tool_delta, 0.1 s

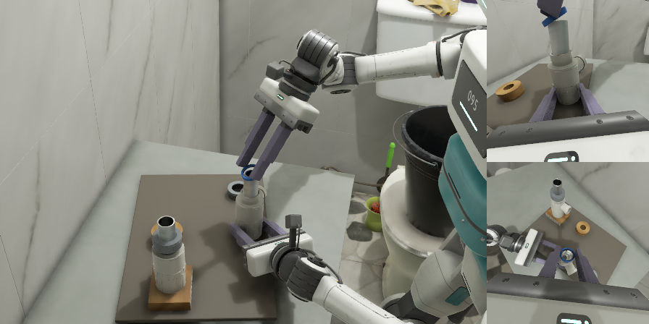R 25 670 921, -46 84 -28, -54 -2 84, 37. L 26 825 922, -38 31 87, 92 1 40, 54. Base. Camera 852, 1 58 81, 100 -2 0

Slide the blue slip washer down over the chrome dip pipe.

R492501497500506500490 L500500500500500499490 B500500500
